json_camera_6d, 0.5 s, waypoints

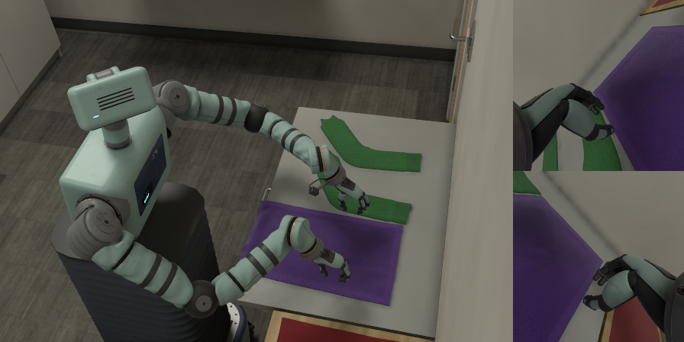R 209 280 1736, 10 69 72, 95 16 -28, 30, tips 13 18 104, 18 61 105, 4 61 105. L 281 111 1885, 10 68 73, -95 -16 28, 30, tips 13 -18 104, 18 -60 105, 3 -61 105. Base. Camera 2320, -10 -68 -73
{"right": {"position": [0.209, 0.280, 1.736], "rotation": [0.307, -0.711, 0.633, 0.946, 0.158, -0.282], "gripper": 0.030, "thumb": [0.013, 0.018, 0.104], "index": [0.018, 0.061, 0.105], "middle": [0.004, 0.061, 0.105]}, "left": {"position": [0.281, 0.111, 1.885], "rotation": [-0.304, 0.716, -0.629, -0.947, -0.158, 0.278], "gripper": 0.030, "thumb": [0.013, -0.018, 0.104], "index": [0.018, -0.060, 0.105], "middle": [0.003, -0.061, 0.105]}, "base": [0.000, 0.000, 0.000]}

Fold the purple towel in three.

{"right": {"position": [0.221, 0.317, 1.773], "rotation": [0.299, -0.711, 0.636, 0.949, 0.151, -0.276], "gripper": 0.030, "thumb": [0.013, 0.018, 0.104], "index": [0.018, 0.061, 0.105], "middle": [0.004, 0.060, 0.105]}, "left": {"position": [0.292, 0.145, 1.925], "rotation": [-0.296, 0.717, -0.631, -0.950, -0.152, 0.273], "gripper": 0.030, "thumb": [0.013, -0.018, 0.105], "index": [0.018, -0.060, 0.105], "middle": [0.004, -0.061, 0.105]}, "base": [0.000, 0.000, 0.000]}
